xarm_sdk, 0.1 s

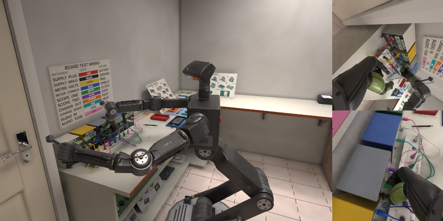R 668 13 87, 57 29 -77, -23 -85 -48, 16, tips 15 25 125, 15 68 125, 6 44 73, -10 40 66, -21 39 59. L 575 318 192, -7 -99 11, -47 13 87, 12, tips 15 -28 124, 15 -66 125, 6 -44 74, -10 -40 66, -21 -39 60. Base. Camera -31 1147 665, 22 -92 -32, -97 -22 -2
right.set_servo_cartesian([668.3, 12.7, 87.2, -147.9, -24.5, -29.5])
right.set_gripper_position(143)
right.move_thumb(15.1, 24.8, 124.9)
right.move_index(14.7, 68.4, 125.2)
right.move_middle(6.3, 43.6, 73.4)
right.move_ring(-9.9, 40.2, 65.6)
right.move_little(-21.0, 38.9, 59.4)
left.set_servo_cartesian([574.6, 318.2, 191.8, 83.0, -28.3, -0.6])
left.set_gripper_position(108)
left.move_thumb(14.6, -27.7, 123.8)
left.move_index(15.2, -66.0, 125.1)
left.move_middle(5.8, -43.8, 74.3)
left.move_ring(-10.0, -40.0, 65.7)
left.move_little(-20.9, -38.6, 59.9)
base.move(0.0, 0.0, 0.0)

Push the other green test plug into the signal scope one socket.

right.set_servo_cartesian([666.2, 11.6, 93.4, -148.0, -24.4, -29.5])
right.set_gripper_position(107)
right.move_thumb(16.1, 30.3, 123.9)
right.move_index(16.2, 62.9, 124.2)
right.move_middle(5.7, 43.9, 73.4)
right.move_ring(-10.1, 40.4, 65.1)
right.move_little(-21.4, 39.7, 58.8)
left.set_servo_cartesian([575.1, 323.7, 192.2, 83.0, -28.3, -0.6])
left.set_gripper_position(106)
left.move_thumb(14.6, -27.8, 123.8)
left.move_index(15.4, -66.4, 124.9)
left.move_middle(6.2, -43.9, 74.1)
left.move_little(-20.9, -38.5, 59.3)
base.move(0.0, 0.1, 0.0)
